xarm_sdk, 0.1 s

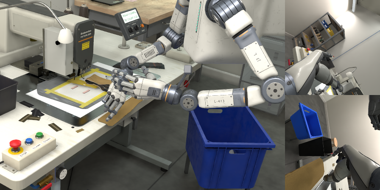R 375 -50 37, 54 7 -84, 3 99 10, 50, tips 15 0 125, 15 88 125, 6 44 74, -10 40 66, -21 39 59. L 329 95 281, 42 -90 13, -90 -43 -4, 96, tips 15 12 123, 21 -106 124, 4 -106 125, -13 -107 122, -28 -104 102. Camera 583 1324 813, -22 -87 -44, -98 20 9
right.set_servo_cartesian([374.7, -50.2, 36.5, 173.1, 32.3, 174.5])
right.set_gripper_position(446)
right.move_thumb(15.3, 0.3, 124.6)
right.move_index(15.2, 87.5, 125.2)
right.move_middle(5.9, 43.8, 74.3)
right.move_ring(-9.7, 40.4, 66.3)
right.move_little(-20.9, 39.1, 59.3)
left.set_servo_cartesian([328.8, 94.7, 280.7, -17.2, -82.1, 132.6])
left.set_gripper_position(850)
left.move_thumb(15.0, 12.0, 123.1)
left.move_index(21.1, -105.6, 124.2)
left.move_middle(4.0, -106.2, 125.3)
left.move_ring(-12.6, -106.9, 121.5)
left.move_little(-28.1, -104.4, 102.2)

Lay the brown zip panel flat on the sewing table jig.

right.set_servo_cartesian([375.1, -49.3, 24.6, 173.1, 32.4, 174.5])
right.set_gripper_position(348)
right.move_thumb(15.3, 11.3, 124.6)
right.move_index(15.2, 82.5, 125.2)
right.move_middle(6.2, 43.8, 74.3)
right.move_ring(-9.7, 40.6, 66.3)
right.move_little(-20.5, 38.4, 60.0)
left.set_servo_cartesian([328.9, 94.7, 280.6, -17.1, -82.0, 132.6])
